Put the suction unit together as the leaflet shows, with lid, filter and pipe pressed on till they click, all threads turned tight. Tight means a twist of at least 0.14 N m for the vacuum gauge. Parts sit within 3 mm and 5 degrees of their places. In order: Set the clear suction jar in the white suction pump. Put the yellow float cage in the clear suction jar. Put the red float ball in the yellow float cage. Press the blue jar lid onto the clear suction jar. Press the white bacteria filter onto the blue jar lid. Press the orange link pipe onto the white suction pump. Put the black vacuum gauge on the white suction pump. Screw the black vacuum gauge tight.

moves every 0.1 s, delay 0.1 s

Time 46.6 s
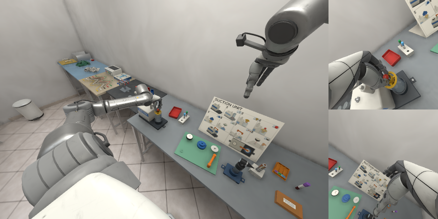C541 R578548342500600500565500576104t509490633i525612635m507613635r489613631e616513255 L484639417500600500434500425011t516463635i526435636m507437636r489454560e399581341

Lt500485495
Lt500486496
Lt500486496
Lt500486496
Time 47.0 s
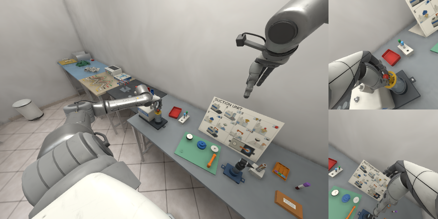C541 R578548342500600500565500576104t509490633i525612635m507613635r489613631e616513255 L484639417500600500434500425011t516463635i526435636m507437636r489454560e399582340

Lt500492498i499506499m500502499
L500498499t500499500i500501500m500501500
L500497499t500501500i500499500m500499500
hold
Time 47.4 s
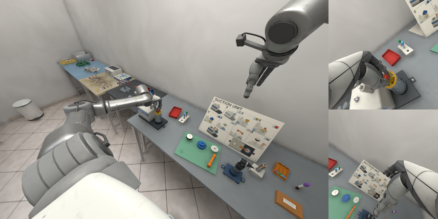C541 R578548342500600500565500576104t509490633i525612635m507613635r489613631e616513255 L484639417500600500434500425013t516465635i527434637m507437636r489454560e399582341

Li500499500m500498500
L500498498t500501500i500499500
L500492498t499504499i499495499m500495499
L500481498t499507499i499493499m500492500r500502505
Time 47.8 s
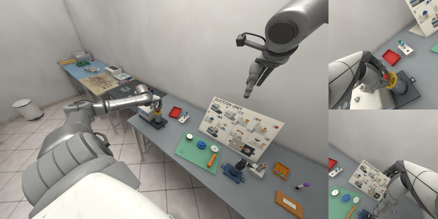C541 R578548342500600500565500576104t509490633i525612635m507613635r489613631e616513255 L484638417500600500434500425017t516466635i527432637m507434636r489454560e399581341

L508475493500499500500t499508499i499492499m500490500r500503507
L525478482500497500500t499509499i500492499m500490500r500503507
L537486473500496500500t498510500i500491500m500490500r500501506
L543496469500496500500t498510500i500490500m500489500
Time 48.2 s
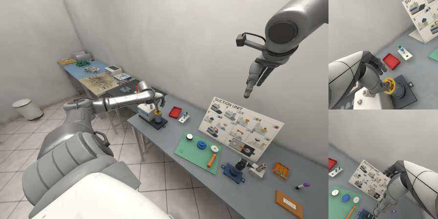C541 R578548342500600500565500576104t509490633i525612635m507613635r489613631e616513255 L493629411500600500437500423038t514476634i526421635m507422635r489457568e402581343

L545504469500496500500t499509500i500492500m500491500r500500503
L545508469500496500500
L543510468500496500500
L542511468500496500500
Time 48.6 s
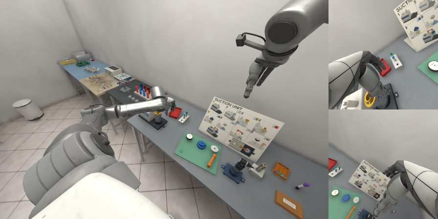C541 R578548342500600500565500576104t509490633i525612635m507613635r489613631e615513255 L512633397500600500442500419055t513485634i526414635m507413635r489457571e414593345

L543512468500496500500
L543515469500496500500
L543516469500496500500
L542516469500496500500e542523496
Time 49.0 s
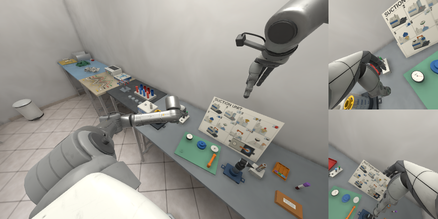C541 R578548342500600500565500576104t509490633i525612635m507613635r489613631e615513255 L531639384500600500447500415056t513485634i526413635m507413635r489457571e432606344

L542516469500496500500e543520494
L541516469500496500500e544520492
L541516469501496500500e545519489
L542517469501496500500e545517487
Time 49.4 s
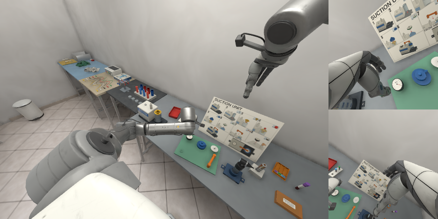C541 R578548342500600500565500576104t509490633i525612635m507613635r489613631e615513255 L549647371500600500453500412056t513485634i526413635m507413635r489457571e450615340

L540518471500496500500e542515486
L535522475500496500500e537513485
L526524481
L514522489500499499500
